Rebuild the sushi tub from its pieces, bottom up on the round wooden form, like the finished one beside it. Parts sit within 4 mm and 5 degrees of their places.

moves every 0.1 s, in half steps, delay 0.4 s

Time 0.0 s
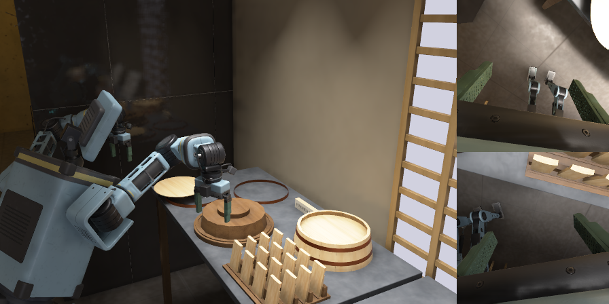C519 R484661561501600499580499440110e443624625 L365670736501600500580500440110e290630726

hold
R500496500 L500496500e501506504
R500486500e504496499 L500484500e503512509
R499472499e507488499 L500470500e507508510
R499460499501500499500e504476496 L500456500501500499500e507496507
R499448499e502466493 L500446497e508486503
R499450499e502466493 L499448499e510482502
R500452500e497462494 L500450500e508476500
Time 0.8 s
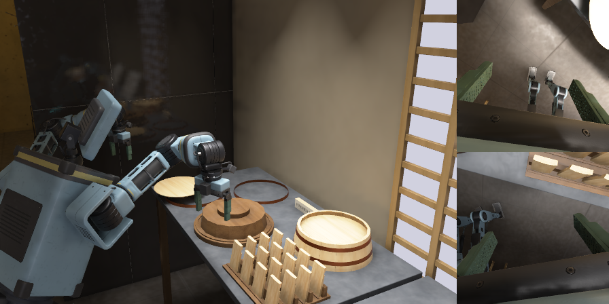C519 R484659561501600500580499440110e444624625 L365667736501600500580500440110e290631726

R500456500e496460496 L500456500e506472497
R500454500e494458494 L501454499e504468496
R500454500501500499500e493456493 L501454499501500499500e504464493
R500458500e493460493 L499458499e502466493
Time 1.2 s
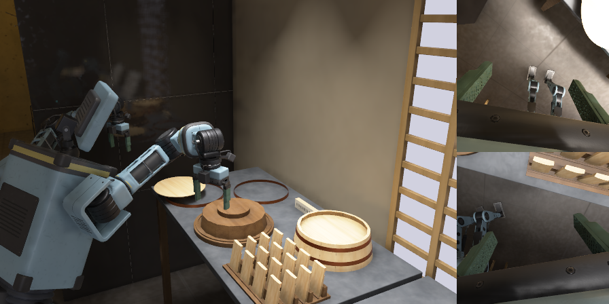C519 R483648561501600500580499440110e444617623 L364656736501600501580500440110e292628727

R499464499e494466494 L499464499e502470493
R500462500e493464493 L500460500e503466492
R500464500e492464494 L501464501e504468490
R500462500e490464493 L500464500e505466487
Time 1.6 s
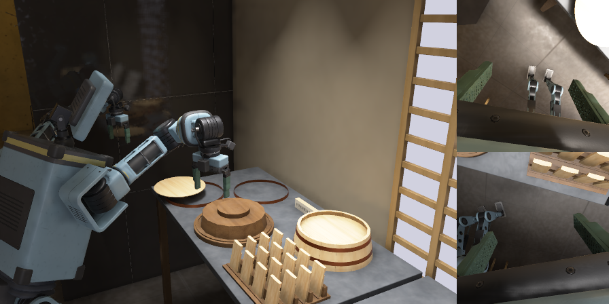C519 R483638561502600501580499440110e443608622 L364646736502600502580500440110e293621726

R501464501e486464491 L500466500e505464485
R501476501499500501500e486472494 L501480501499500501500e503470483
R503492503497500503500e493494498 L503498503e507490490
R504502504e501508501 L503510503497500503500e507508499
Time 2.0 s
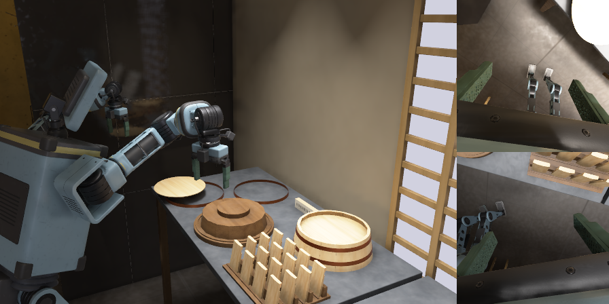C519 R483630561502600501580499440110e441600621 L364638736502600502580500440110e294615725

L501508501499500501500
hold
L499488499
R497498497
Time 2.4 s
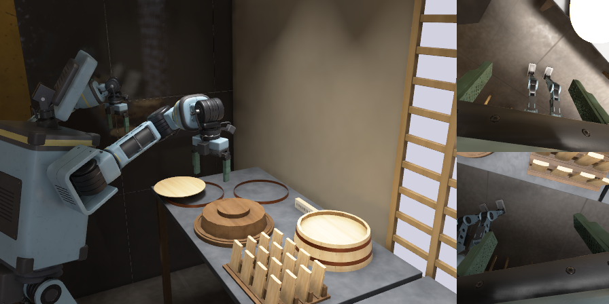C519 R484626561501600500580499440110e439595619 L364634736501600501580500440110e295609721

B503500497
B511498490
B523496479
B535493468
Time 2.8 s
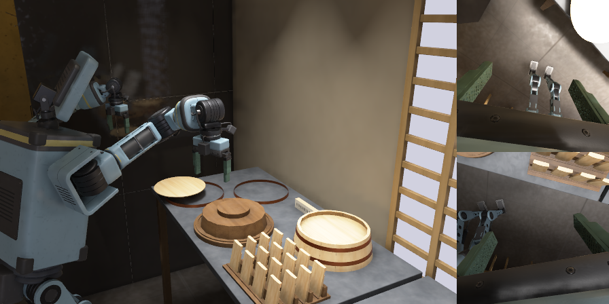C519 R484626561501600500580499440110e439596620 L365635736501600500580500440110e295610722

B545491458
B553489450
B559487445
B562486442
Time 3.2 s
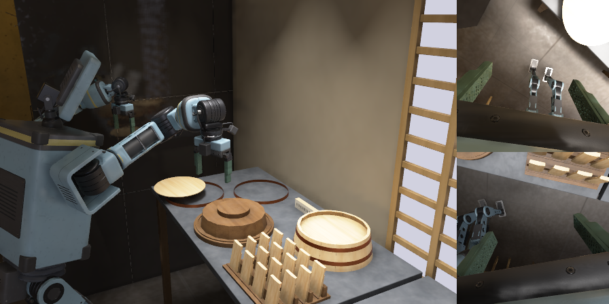C519 R486625558501600500577499436110e443596619 L374634739501600501577500437110e302610726

B564486440
B563486441
B559487444
B552488450
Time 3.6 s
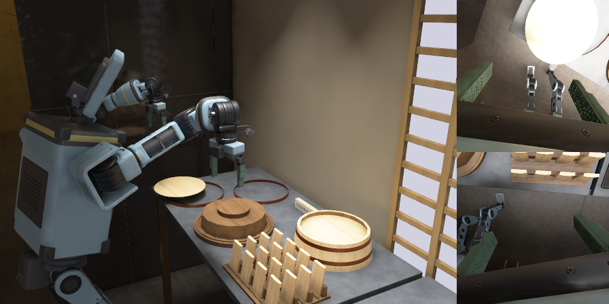C519 R498626551501600500567499425110e463596617 L415635746501600500567500426110e339610743

B545490457
B535493467
B524496477
B512498488
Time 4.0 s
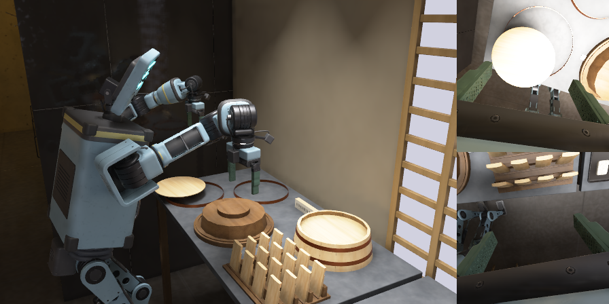C519 R509626539500600500553499415110e486596611 L462635746500600500553500415110e386610756

hold
hold
hold
hold
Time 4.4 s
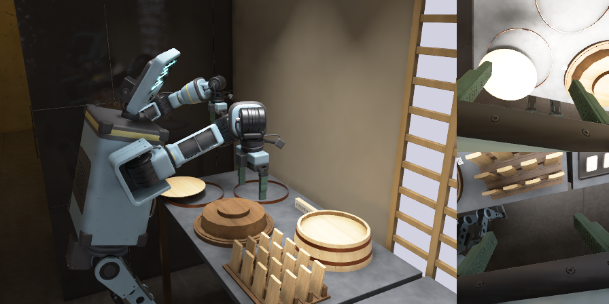C519 R515626532500600500545500411110e499596604 L486635742500600500545500411110e415610760

hold
hold
hold
R503498500499500499500 L497500500
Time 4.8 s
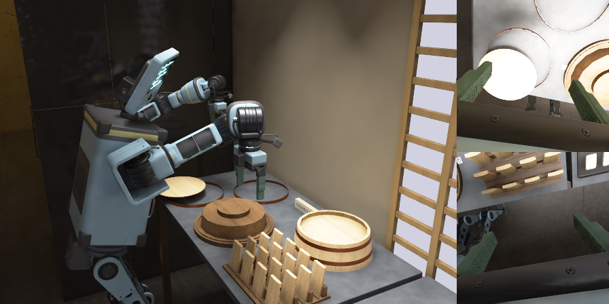C519 R513626532501600500545499410110e500596604 L484634742501600500545500411110e416610760

R527490505492498494500e487484518 L491506503500494500500
R555480511483496488500e475472535 L486510505500490500500e483496511
R576470522475496482500e476486542 L479512509500486500500e473488515
R586466526472496480500e486510544 L474514511500482500500e469488516
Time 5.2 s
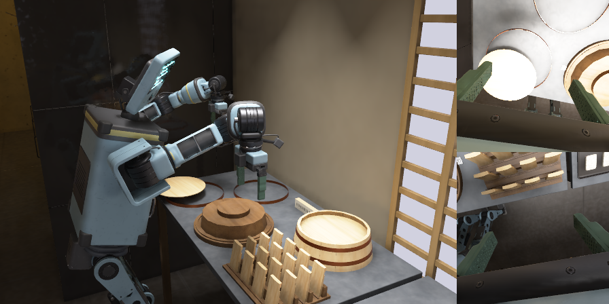C519 R513626532501600499545499410110e500596604 L485635742501600500545500411110e416610760

R594468535472492480500e489522544 L471518511500480500500e464488518
R597470543474488478497 L473518509500482500497e461488518
R592474556476486481500 L474514511500482500500e467494515
R586480567479484481496 L473518509499482501500e473504515
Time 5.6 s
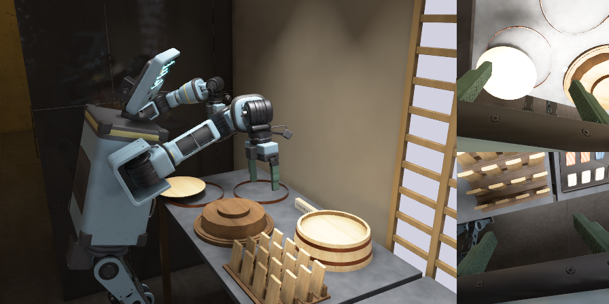C519 R526621535510598486546483413110e496592610 L481637743501600500552500415110e413609762

R580484575482482481500 L474514511499482501500
R575490581486480483500 L474516511499482501500
R567492588489478486500 L474512508500482500500
R560500592490478487500 L474516508500484500500
